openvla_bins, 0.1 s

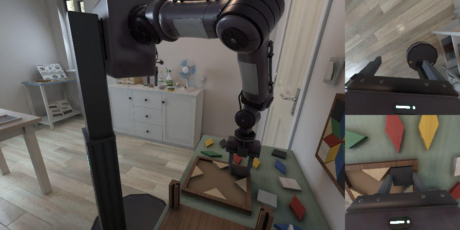R 256 204 641, 0 94 34, 93 13 -35, 53. L -149 -230 1215, -1 94 34, 54 29 -79, 110. Base. Camera 442, 1 -94 -34

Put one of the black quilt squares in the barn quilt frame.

128 128 128 128 128 128 158 128 128 128 128 128 128 255 128 128 128
